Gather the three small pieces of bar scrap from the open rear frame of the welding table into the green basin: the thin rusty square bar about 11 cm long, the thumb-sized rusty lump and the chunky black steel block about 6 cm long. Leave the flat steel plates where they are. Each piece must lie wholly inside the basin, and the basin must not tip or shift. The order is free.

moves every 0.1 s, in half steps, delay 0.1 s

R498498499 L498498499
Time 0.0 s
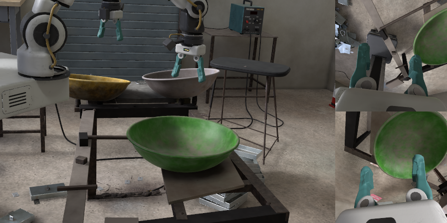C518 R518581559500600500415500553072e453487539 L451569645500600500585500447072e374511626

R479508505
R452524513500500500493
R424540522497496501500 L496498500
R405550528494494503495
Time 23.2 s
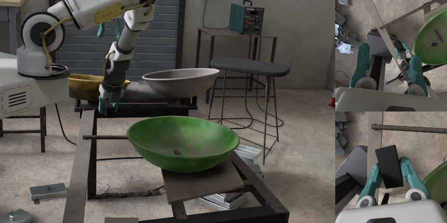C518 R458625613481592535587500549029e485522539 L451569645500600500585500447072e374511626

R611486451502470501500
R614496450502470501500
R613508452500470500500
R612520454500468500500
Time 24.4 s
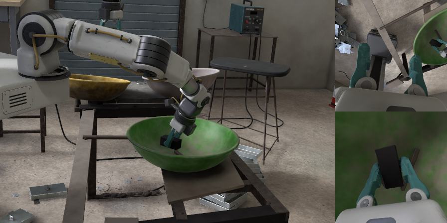C518 R510648592465591522553500585029e490562525 L451569645500600500585500447072e374511626

R495542502499500497512
R496520500
hold
hold
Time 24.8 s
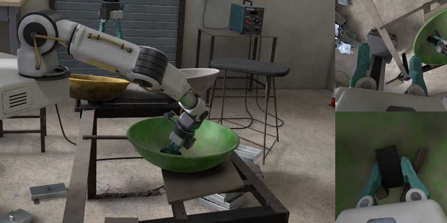C518 R509656592465591522553500585031e489566527 L451569645500600500585500447072e374511626

hold
hold
hold
R497498501
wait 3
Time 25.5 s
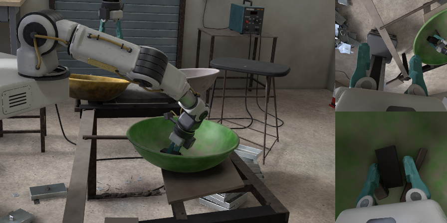C518 R509656592466591522553500585041e489566527 L451569645500600500585500447072e374512626

R502474496
R506446494500500500503
R505414491500500500503
R501398489500500500518
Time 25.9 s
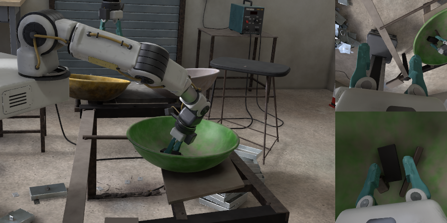C518 R510648592466591522553500585041e490560523 L451569645500600500585500447072e374512626

R492386489e506424464
R485384490500500500527
R470390488499500502500
R462402486499500502509
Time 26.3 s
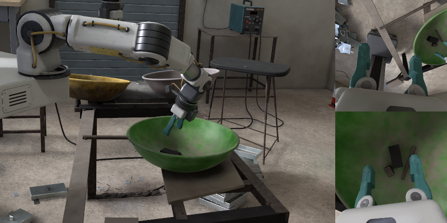C518 R508627590466592522553499585071e491546516 L451569645500600500585500447072e374511626

R454422480
R456444476
R468468483
R484486491
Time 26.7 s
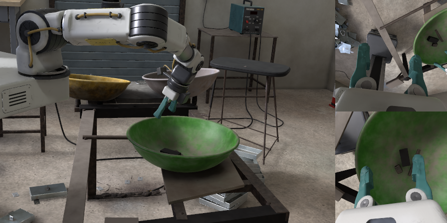C518 R501615586466592522553500585072e488537509 L451569645500600500585500447072e374511626

hold
hold
R497498501
hold
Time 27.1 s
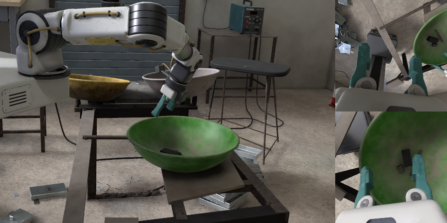C518 R500615586466591522553500585072e488537508 L451569645500600500585500447072e374511626

hold
R497496501
hold
hold
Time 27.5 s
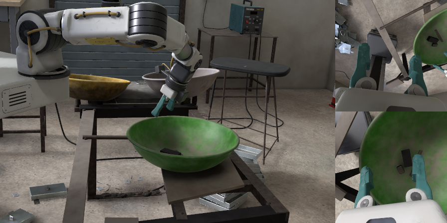C518 R500615586466591522553500585072e488537509 L451569645500600500585500447072e374511626

hold
hold
hold
hold
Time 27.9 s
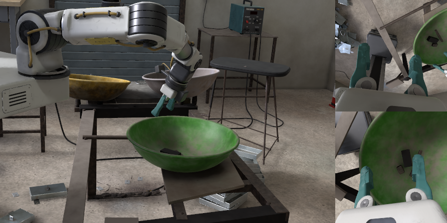C518 R500615586466591522553500585072e488537509 L451569645500600500585500447072e374511626

done
